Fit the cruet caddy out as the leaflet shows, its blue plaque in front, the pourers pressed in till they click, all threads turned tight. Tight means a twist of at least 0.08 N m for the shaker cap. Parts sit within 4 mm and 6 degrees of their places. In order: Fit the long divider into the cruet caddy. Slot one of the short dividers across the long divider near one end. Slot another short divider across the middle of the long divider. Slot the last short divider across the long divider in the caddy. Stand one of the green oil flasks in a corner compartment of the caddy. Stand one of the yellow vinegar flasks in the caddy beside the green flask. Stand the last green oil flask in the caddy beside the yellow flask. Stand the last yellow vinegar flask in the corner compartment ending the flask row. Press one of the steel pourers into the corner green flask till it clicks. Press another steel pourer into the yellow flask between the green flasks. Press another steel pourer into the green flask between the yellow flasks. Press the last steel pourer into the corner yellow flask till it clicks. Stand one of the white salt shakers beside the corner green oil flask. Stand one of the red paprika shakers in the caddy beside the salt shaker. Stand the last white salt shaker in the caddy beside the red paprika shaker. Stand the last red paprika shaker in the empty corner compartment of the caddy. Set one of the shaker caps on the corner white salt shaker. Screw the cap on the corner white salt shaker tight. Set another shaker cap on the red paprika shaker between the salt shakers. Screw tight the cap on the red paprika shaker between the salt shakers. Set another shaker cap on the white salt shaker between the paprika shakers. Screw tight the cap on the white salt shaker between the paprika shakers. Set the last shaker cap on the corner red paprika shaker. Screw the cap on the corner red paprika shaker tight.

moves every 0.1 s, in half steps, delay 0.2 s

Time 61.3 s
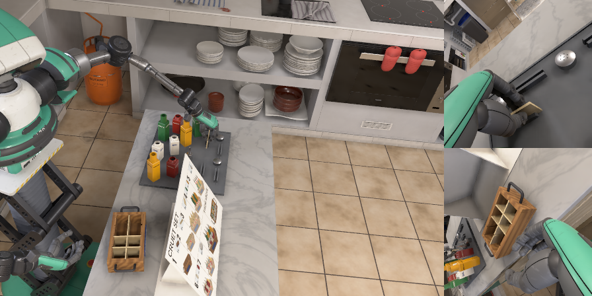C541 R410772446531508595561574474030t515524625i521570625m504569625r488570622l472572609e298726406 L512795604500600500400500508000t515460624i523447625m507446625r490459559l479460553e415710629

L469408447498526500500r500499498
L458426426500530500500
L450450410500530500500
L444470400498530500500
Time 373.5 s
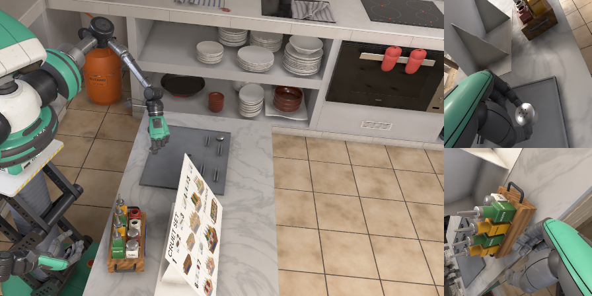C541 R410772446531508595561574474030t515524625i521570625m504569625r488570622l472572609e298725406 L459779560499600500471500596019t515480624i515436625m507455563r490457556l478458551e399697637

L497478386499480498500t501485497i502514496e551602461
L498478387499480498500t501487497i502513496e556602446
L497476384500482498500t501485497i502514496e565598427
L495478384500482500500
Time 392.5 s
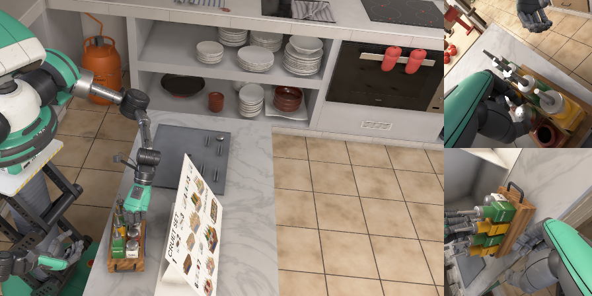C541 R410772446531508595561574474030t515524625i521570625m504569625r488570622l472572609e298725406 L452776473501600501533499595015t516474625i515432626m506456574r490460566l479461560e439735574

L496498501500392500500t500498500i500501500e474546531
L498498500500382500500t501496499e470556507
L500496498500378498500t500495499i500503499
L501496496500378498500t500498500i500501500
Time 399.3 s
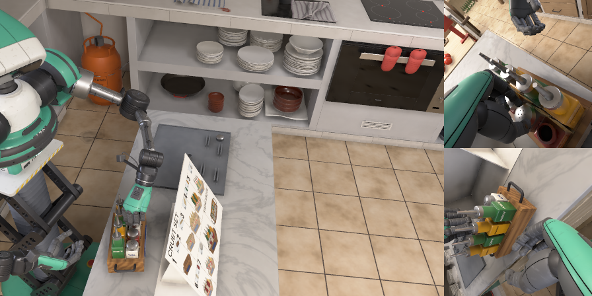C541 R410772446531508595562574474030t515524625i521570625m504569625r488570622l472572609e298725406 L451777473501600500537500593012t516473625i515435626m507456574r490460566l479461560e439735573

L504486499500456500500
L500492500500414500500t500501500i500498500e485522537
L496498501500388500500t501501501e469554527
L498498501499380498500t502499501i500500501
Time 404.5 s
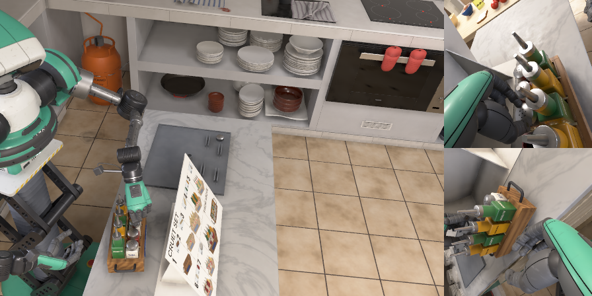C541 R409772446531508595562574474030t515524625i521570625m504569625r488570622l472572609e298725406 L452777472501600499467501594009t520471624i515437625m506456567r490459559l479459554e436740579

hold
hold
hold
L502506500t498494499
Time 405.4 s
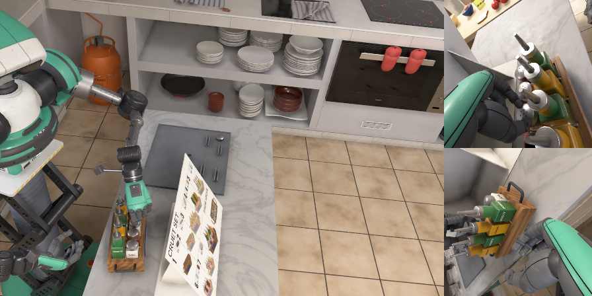C541 R410772446531508595561574474030t515524625i521570625m504569625r488570622l472572609e298725406 L452776472501600499466501594008t519471624i516438625m507456566r490459559l479459554e436740579

Lt498502500i500496500m500501503r500500502l500501502
Lt497502500i499496500m500502504l500501504
Lt497501500m500502504r500500502
Lm500500502r500500502l501501503
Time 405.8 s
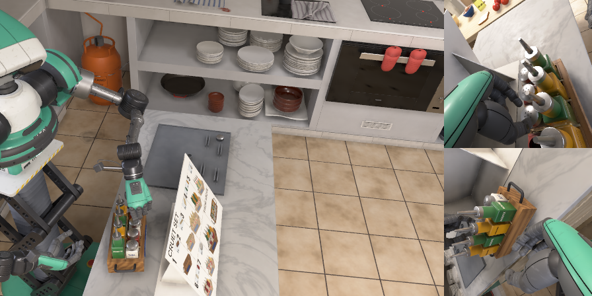C541 R410772446531508595561574474030t515524625i521570625m504569625r488570622l472572609e298725406 L453774472501600499466501594012t518473624i516435625m507457568r490459561l478460555e437739579

L500496500t499501500m500500502r500500502l500500502
L500466500500498500500r500500502
L500428500500492500500m500500502r500500502l500500501
L501398502500484500500
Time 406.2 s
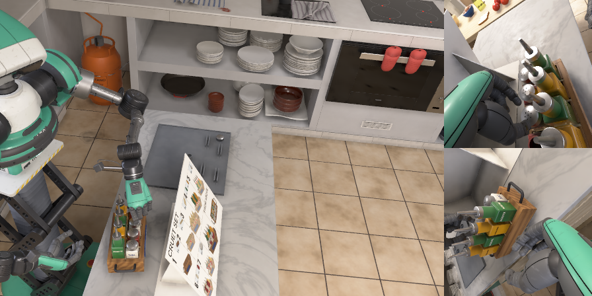C541 R410772446531508595561574474030t515524625i521570625m504569625r488570622l472572609e298725406 L453773472501600499466501594014t516474624i515432625m507458571r490459563l478461559e437739579

L503388505500480500500m500499501r500500502
L506382510502476500500m500499501r500501501
L509382514502476500500t499503500i500497500e523442483
L514384526502474500500t499508500i500491500m499499501
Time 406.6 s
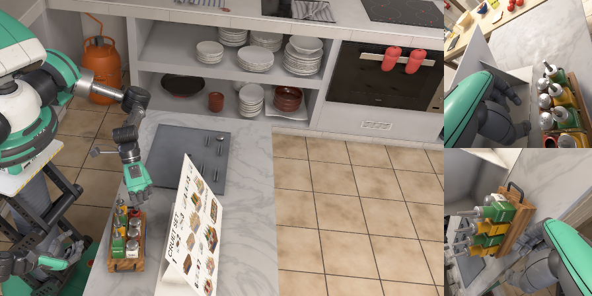C541 R410772446531508595561574474030t515524625i521570625m504569625r488570622l472572609e298725406 L453753473501600499456502590015t516475624i515432625m507458573r490459566l478461560e440733577

L520390538500474500500t500508500
L528404554500474500500t500506500m500499501
L538420571500476500500
L547452587502476500500
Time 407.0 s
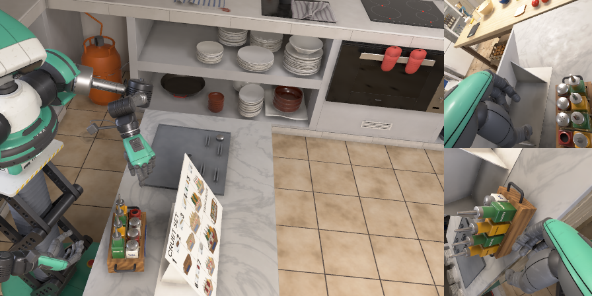C541 R410772446531508595561574474030t515524625i521570625m504569625r488570622l472572609e298725406 L456731479501600499441501580026t515482624i515424625m506457574r490460566l478461560e444722575

L550484599502474500500
L553512603501474502500
L553522603500474502500
L553528603500476500500e465504586
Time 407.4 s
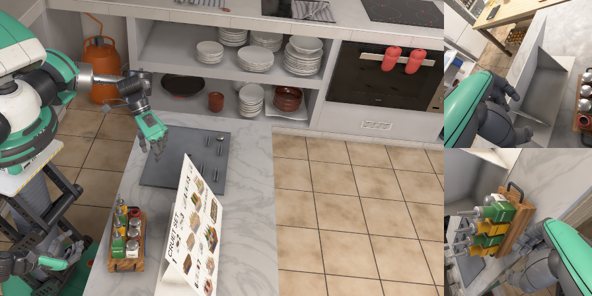C541 R410772446531508595561574474030t515524625i521570625m504569625r488570622l472572609e298725406 L465723496501600499427501569028t515484624i515423625m506456574r490460566l478461560e443717585

L553528603502476499500
L553528603502474500500
L554530601502474500500
L554530601500476500500
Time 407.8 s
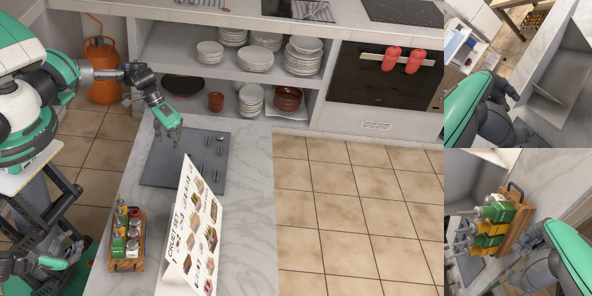C541 R410772446531508595561574474030t515524625i521570625m504569625r488570622l472572609e298725406 L476728517501600500417501555029t515484624i515423625m506456574r490460566l478461560e437719602

R500500500 L553528603500476500500
L553528603500474500500
L551528603502474500500
L551528603502474500500
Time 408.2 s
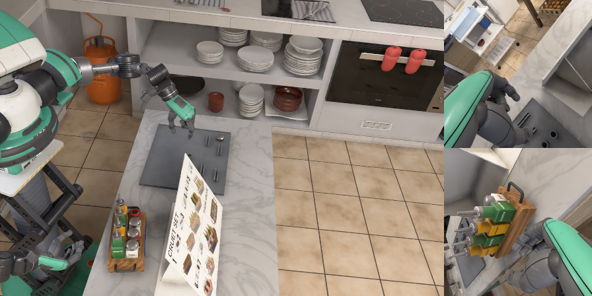C541 R410772446531508595561574474030t515524625i521570625m504569625r488570622l472572609e298725406 L487734537500600499408501540029t515484624i515423625m506456574r490460566l478461560e428718616

L553528603500474500500
L554530601500474500500
L554530601500476498500
L554528601502476499500
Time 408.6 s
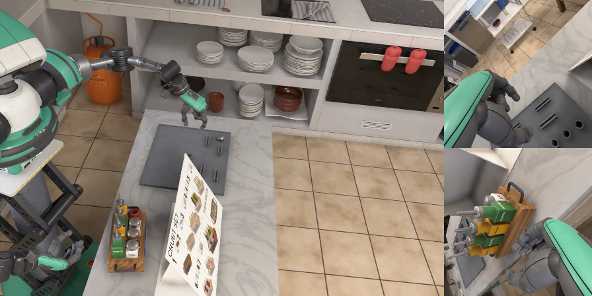C541 R410772446531508595561574474030t515524625i521570625m504569625r488570622l472572609e298725406 L498740558500600499403500523029t515484624i515423625m506456574r490460566l478461560e420716624

L553528603502474500500
L551528603500474500500e492490508
L551528603500474498500
L552530601500474498500
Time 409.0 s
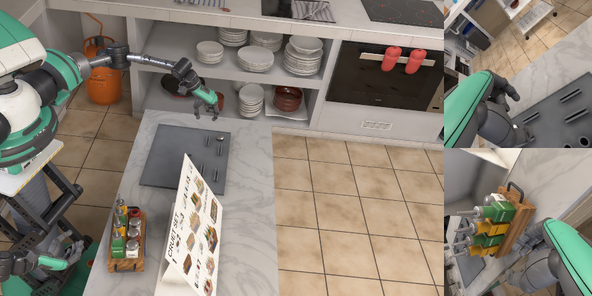C541 R410772446531508595561574474030t515524625i521570625m504569625r488570622l472572609e298725406 L509745578499600500400499506029t515484624i515423625m506456574r490460566l478461560e416715627

L552538599502474500500
L548552592502476500500
L543566584500476498500
L537584570500474498500
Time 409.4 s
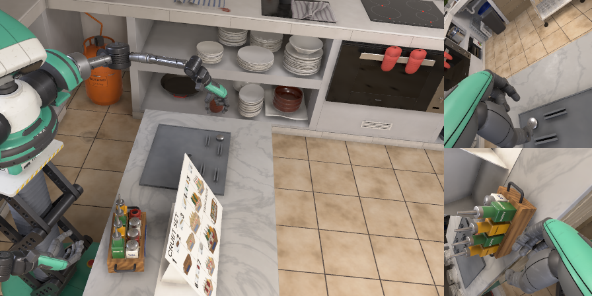C541 R410772446531508595561574474030t515524625i521570625m504569625r488570622l472572609e298725406 L519752598499600500401499488029t515484624i515423625m506456574r490460566l478461560e416715627

L532596557500474498500
L521608540502474500500
L514612528502474500500
L507612512502478499500
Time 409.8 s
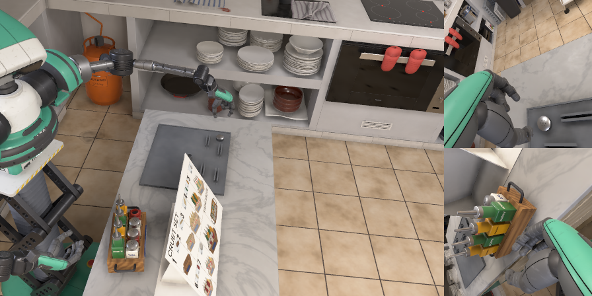C541 R410772446531508595561574474030t515524625i521569625m504569625r488570622l472572609e298725406 L527769612500600499404499471029t515484624i515423625m506456574r490460566l478461560e419720624

L505600505500482498500
L502568499
L500530498
hold
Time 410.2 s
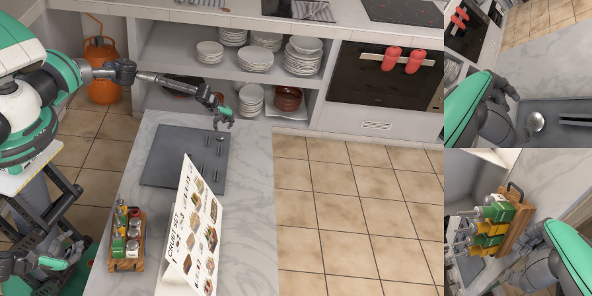C541 R410772446531508595561574474030t515524625i521570625m504569625r488570622l472572609e298725406 L528790616499600499409499458029t515484624i515423625m506456574r490460566l478461560e422728618

hold
hold
hold
L489516502500498500500e496494507
L483534504500496500500
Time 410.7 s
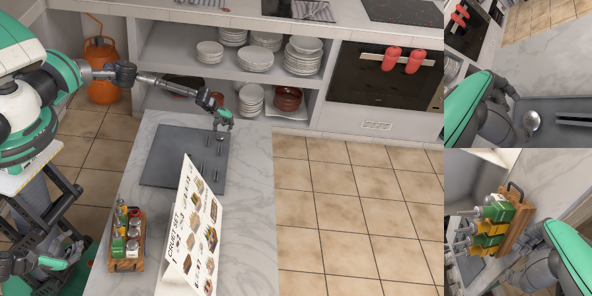C541 R410772446531508595561574474030t515524625i521570625m504569625r488570622l472572609e298725406 L528792615500600500409500458029t515484624i515423625m506456574r490460566l478461560e423729617

L485546505
L494546501
L498530500
hold
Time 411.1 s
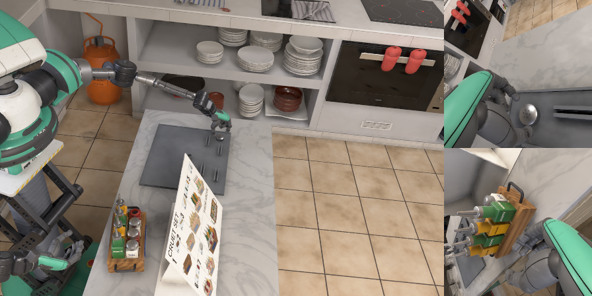C541 R410772446531508595561574474030t515524625i521569625m504569625r488570622l472572609e298725406 L526797616500600500410500456029t515484624i515423625m506456574r490460566l478461560e422729618

Li500499501
Lt500497500i500501501
Lt500495500i500504500
L500502500t500495500i500505500
Lt500496500i500506500
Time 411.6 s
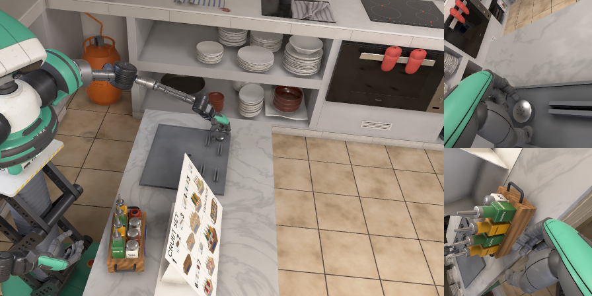C541 R410772446531508595561574474030t515524625i521570625m504569625r488570622l472572609e298725406 L526801616500600500410500456028t515483624i515423625m506456574r490460566l478461560e422731617

Lt500496500i500505500
Li500506500
Lt500496500i500506500
Lt500499500i500501500
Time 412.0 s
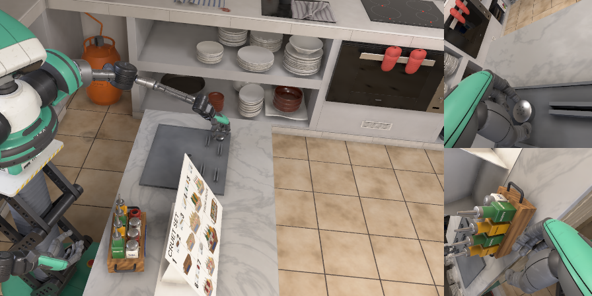C541 R410772446531508595561574474030t515524625i521570625m504569625r488570622l472572609e298725406 L526801616500600500410500456021t515478624i515428626m507456574r490460566l478461560e422731617

Lt500496499i501506498m500500499
Lt501491498i502512497m500500497r500500497l501500497
Lt501486497i502516496
Li502514497m500500497r500500497
